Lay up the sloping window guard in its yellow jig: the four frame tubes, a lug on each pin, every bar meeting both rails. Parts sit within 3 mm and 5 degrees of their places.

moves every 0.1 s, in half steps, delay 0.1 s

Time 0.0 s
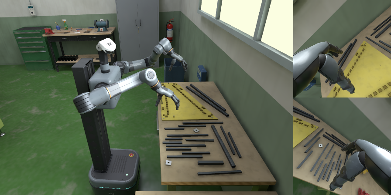C531 R522653486501600500599499489096t517487622i529606624m506607625r482607621e417623449 L553644594499600500401499511096t517513622i529394623m506393625r482393621e498652661

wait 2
Rr501490501
Rr504458495
Rr505437468
Rr503450449
Rr501479455
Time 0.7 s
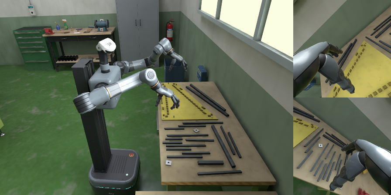C531 R522653486501600500599499489096t517487622i529606624m506607625r487549602e417623449 L553644594499600500401499511096t517513622i529394623m506393625r482393621e498652661

hold
Rr500500493
hold
R500496500r500500499 L500496500
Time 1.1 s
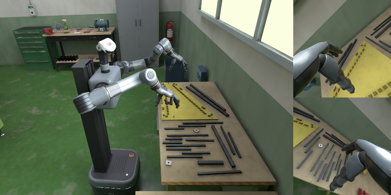C531 R522653486501600500599499489096t517487622i529606624m506607625r487540568e417623449 L553644594499600500401499511096t517513622i529394623m506393625r482393621e498652661

R500484500e500484500 L500484500e500484500
R500468500e500466500 L500468500e500466500
R498454501e500458500 L498454501e500456500
R498448501e504462499 L498448501e501454498
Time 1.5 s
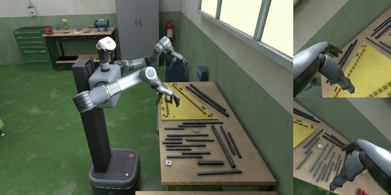C531 R523649486501600500599499489096t517487622i529606624m506607625r487540567e417618449 L553639594499600500401499511096t517513622i529394623m506393625r482393621e498646661

R500452500e504462499 L500454500e501458498
R500458500e502460499 L500458500e500458500
R500462500e500460500 L500462500e500460500
R500460500e500460500 L500460500e500462500
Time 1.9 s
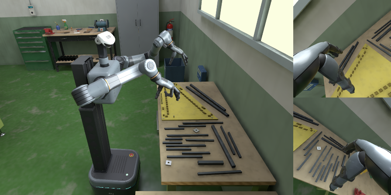C531 R522638486501600500599499489096t517487622i529606624m506607625r487540567e418609449 L553629594499600500401499511096t517513622i529394623m506393625r482393621e499637661

R500458500e500460500 L500460500e500460500
R500460500e500458500 L500460500e499460502
R500466500e496456501 L500466500e499464502
R500478500e494462502 L501480502e497474505
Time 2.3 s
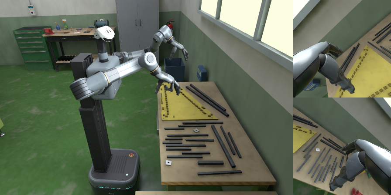C531 R522630486501600500599499489096t517487622i529606624m506607625r487540567e418600449 L553620594499600500401499511096t517513622i529394623m506393625r482393621e498628661

hold
L500498500
hold
hold
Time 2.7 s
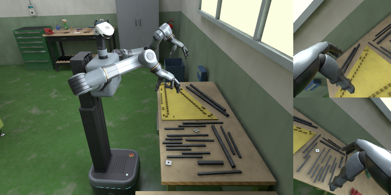C531 R522628486501600500599499489096t517487622i529606623m506607625r487540567e417598449 L553619594499600500401499511096t517513622i529394623m506393625r482393621e498627661

hold
L496500507
L490504517e486494524
L477508539499502498500e462482560
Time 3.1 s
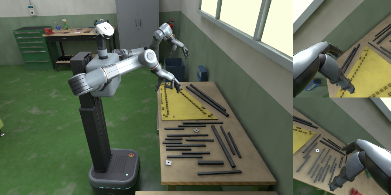C531 R522628486501600500599499489096t517487622i529606623m506607625r487540567e417598449 L553619594499600500401499511096t517513622i529394623m506393625r482393621e498627662

L463512564499504498500e436476585
L447514590499504498500e407478603
L439516607500506500500
L442518602500506500500
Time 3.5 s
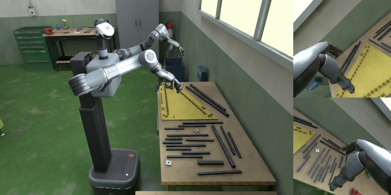C531 R523628486501600500599499489096t517487622i529606623m506607625r487540567e417598449 L546622607501600500401501513096t517513622i529394623m506393625r482393621e485623679

L451518587500504500500
L454516578500504500500e413528546
L453518581500504500500e436570525
L453520587500504500500
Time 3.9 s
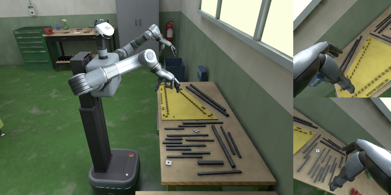C531 R522628486501600500599499489096t517487622i529606623m506607625r487540567e417598449 L533626629502600499402502518096t517513622i529394623m506393625r482393621e458630695

L449522596500504500500
L442526610501504502500e421580506
L436530618502504501500e391554510
L431528622502504499500e387548503
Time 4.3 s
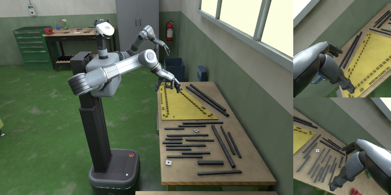C531 R523628486501600500599500489096t517487622i529606623m506607625r487540567e417598449 L521631650503600498402503521096t517513622i529394623m506393625r482393621e441648696

L430526620502504499500e397544492
L433526623500504500500e399532487
L438526618501506502500e403516486
L439524613501506502500e426514484
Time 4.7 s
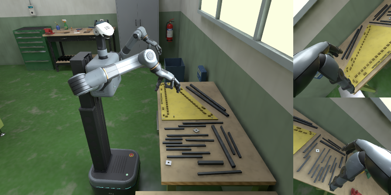C531 R522628486501600500599499489096t517487622i529606623m506607625r487540567e417598449 L506637676505600498403505525096t517513622i529394623m506393625r482393621e419655693

L446520595500504500500e440506485
L462518568e454498489
L478512541e474498495
L490508517e491502496
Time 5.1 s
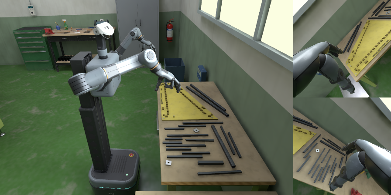C531 R522628487501600500599499489096t517487622i529606623m506607625r487540567e417598449 L497640692506600498404506528096t517513622i529394623m506393625r482393621e410656691

L499506504
hold
hold
hold
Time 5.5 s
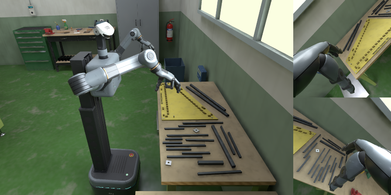C531 R522628486501600500599499489096t517487622i529606623m506607625r487540567e417598449 L496642694505600498404505528096t517513622i529394623m506393625r482393621e409657691

hold
R502500501500498500500
R512502505498494499500
R519502508497490495500
R525504508496486493500e528534488
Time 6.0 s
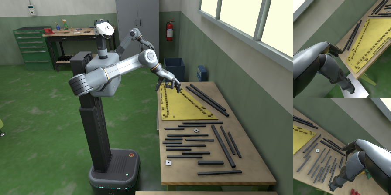C531 R524628487502600499600498492096t517487622i529606623m506607625r487540567e420600448 L496642694505600498404505528096t517513622i529394623m506393625r482393621e409657691

R531506508498484492500e537550484
R536508503499484490500e539564483
R538506494499484488500e538572486
R538510480500488485500e532584489
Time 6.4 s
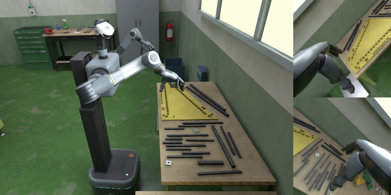C531 R531629488509600498600492504096t517487622i529606623m506607625r487540567e428613445 L496642694505600498404505528096t517513622i529394623m506393625r482393621e409657691

R535516462504494484500e523600492
R527524439506500484500e510612499
R518536412507508486500e498618507
R504552389505516488500e481618515
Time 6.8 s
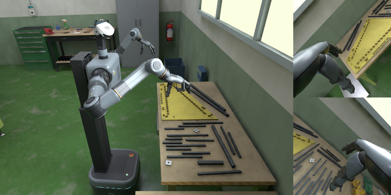C531 R538632480519598501598481507096t517487622i529606623m506607625r487540567e431630444 L496642695505600498404505528096t517513622i529394623m506393625r482393621e409657691

R486568367506524492500e469618525
R463586351505532497500e457612534
R438604343503536503500e445604541
R411616344502538508500e438590547
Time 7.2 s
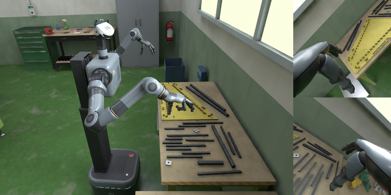C531 R534650447525597502596475486096t517487622i529606623m506607625r487540567e421662452 L496642694505600498404505528096t517513622i529394623m506393625r482393621e409657691

R391620355502540514500e435578552
R377618371500538516500e437562552
R371610394501534518500e439548549
R377596417501530518500e448536545
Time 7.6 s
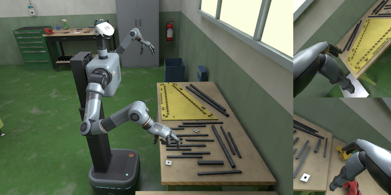C531 R509676417516599498590485459096t517487622i529606623m506607625r487540567e407676463 L496642694505600498404505528096t517513622i529394623m506393625r482393621e409657691

R393576439500526516500e458526538
R419554459500518515500e470518527
R453530479500510508500e483508513
R481512492499504504500e493502504
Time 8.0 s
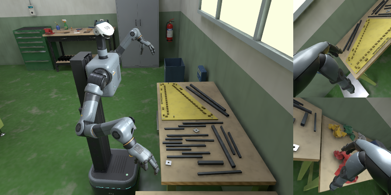C531 R488690405506600498583494445096t517487622i529606623m506607625r487540567e401680469 L496642694505600498404505528096t517513622i529394623m506393625r482393621e409657691

hold
hold
hold
hold
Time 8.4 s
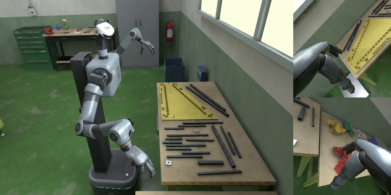C531 R485692404504600497582495443096t517487622i529606623m506607625r487540567e400680470 L496642694505600498404505528096t517513622i529394623m506393625r482393621e409657691

hold
R502516501t500504501i500496501m500496500
R503536503t500510502i499491501m500490500
R503558510t500510501i499488501m500488500
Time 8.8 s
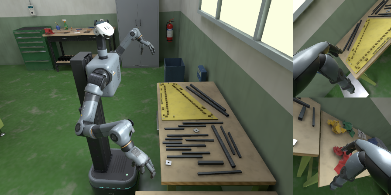C531 R486696404504600497582495443093t517492623i529601625m506602625r487540567e399681471 L496642694505600498404505528096t517513622i529394623m506393625r482393621e409657691

R503568512t500512500i499488500m500488500
R503564510t500511500i499489500m500488500
R503546505t500512500i499489500m500488500
R501524504t500514500i499489500m500488500
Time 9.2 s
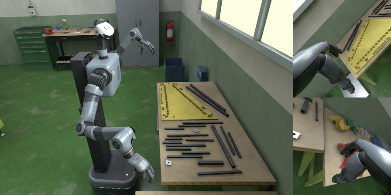C531 R487709406503600497582496443063t517506624i527585625m506586625r487540567e399685476 L496642694505600498404505528096t517513622i529394623m506393625r482393621e409657691

Rt500513500i499489500m500488500
R500500500t500511500i499488500m500488500
Rt500509500i500495500m500495500
Rt500502500i500495500m500495500
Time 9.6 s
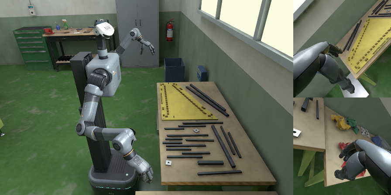C531 R487709406504600497582495443035t517521624i526572625m506572625r487540567e398685476 L496642694505600498404505528096t517513622i529394623m506393625r482393621e409657691

Rt500502500
Rt500502499i500497499m500497499
Rt501512497i499493498m500494498r500500497 B501500504
Rt500501500i500499500m500499500r500500499 B505500513
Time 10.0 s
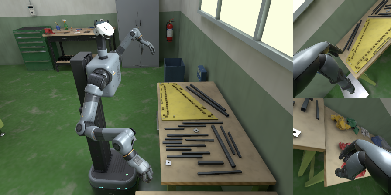C531 R487709406504600497582495443025t517526623i525567624m506568624r487540566e399685476 L495642695505600498404505528096t517513622i529394623m506393625r482393621e409657691

Rt500506500i500497500m500497500r500500499 B510500527
R505502503t499496501i500503501m500503501r500500502 L502500501 B515501540
R507502502500500500500 L503502503 B520501552
R505500503r500500501 L501502504 B524501560
